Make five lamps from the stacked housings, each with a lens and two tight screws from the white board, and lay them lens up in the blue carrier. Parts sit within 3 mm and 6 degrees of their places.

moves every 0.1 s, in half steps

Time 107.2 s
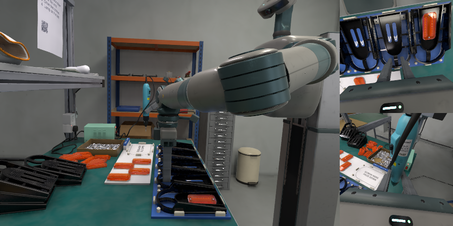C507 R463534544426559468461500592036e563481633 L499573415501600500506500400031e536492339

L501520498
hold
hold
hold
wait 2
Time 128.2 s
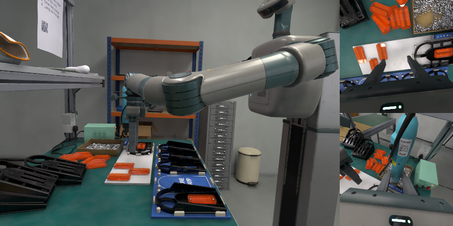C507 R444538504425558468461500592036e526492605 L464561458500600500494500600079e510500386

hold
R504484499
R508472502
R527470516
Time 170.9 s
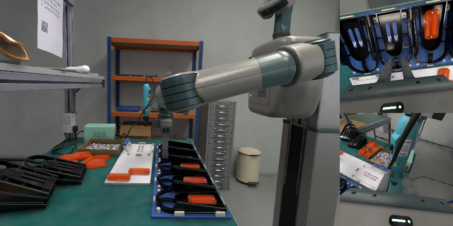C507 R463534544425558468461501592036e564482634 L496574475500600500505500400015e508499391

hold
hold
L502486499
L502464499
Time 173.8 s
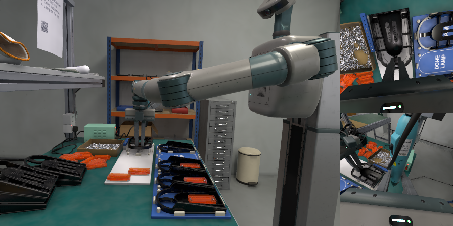C507 R463534544425558468461501592036e564482634 L466568485500600500600500505013e506498409

L502536499
L502528499
L503516497
hold
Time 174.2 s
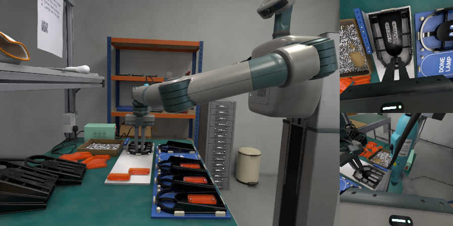C507 R463534544425558468461501592036e564482634 L466574485500600500600500505013e507502410

L502500499
hold
hold
L502498499500500500518
hold
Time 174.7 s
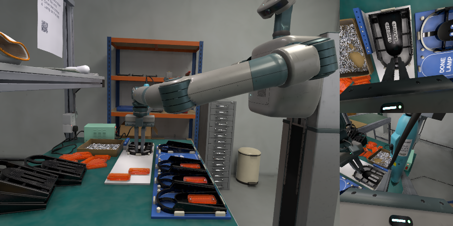C507 R463534544425558468461501592036e564482634 L466574485500600500600500505021e507502410

hold
hold
L502486499
L502468499
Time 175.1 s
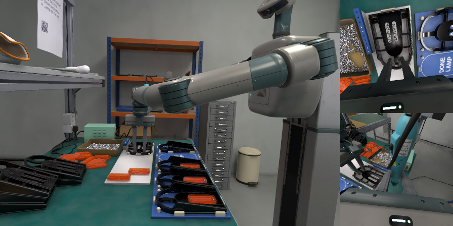C507 R463534544425558468461501592036e564482634 L466574485500600500600500505031e507502410

L503444490
L506422479e489454478
L510426447e496462447
L516448411e504474414
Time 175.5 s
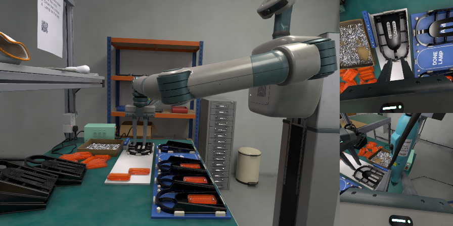C507 R463534545425558468461501592036e564482634 L467562480499600500600501505031e505495405

L523476378e519494385
L525490362e528500375
L526496358e533498376
L526498358
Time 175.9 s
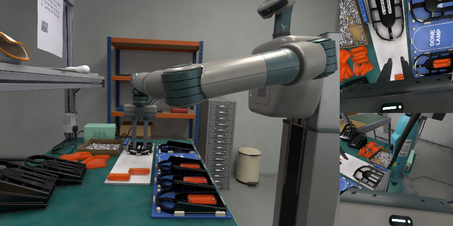C507 R463534544425558468461501592036e564482634 L470560457499600501600501505031e509495384

L525496360
L524494364
L521500383
L517510415
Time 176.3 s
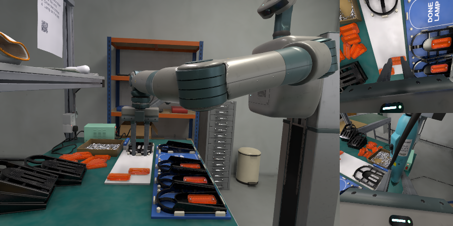C507 R463534544425558468461501592036e564482634 L474560435499600501600501505031e518494363

L511516451
L506516479
L502510492
hold
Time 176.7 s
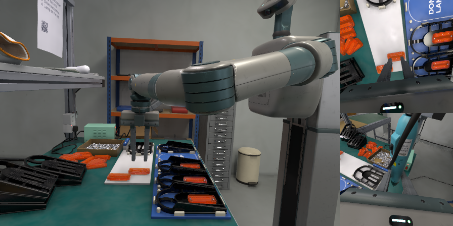C507 R463534545425558468461501592036e564482634 L474563431500600501600500505031e521495359

hold
hold
L502514499500500500540
L501528498498498499540
L501540496498498499540
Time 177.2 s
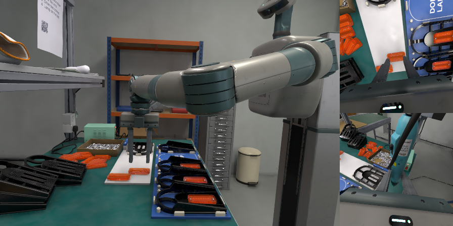C507 R463534544425558468461501592036e564482634 L474565431500600500600500506063e521496359

L501540498500500500524
L502536499500500500500
L502530499
L502520499
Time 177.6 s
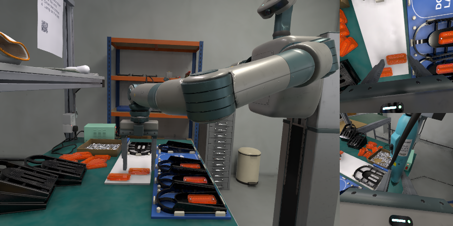C507 R463534544425558468461501592036e564482634 L474572431501600500600499506087e522500360

L502508499
hold
hold
L502498499500500500486
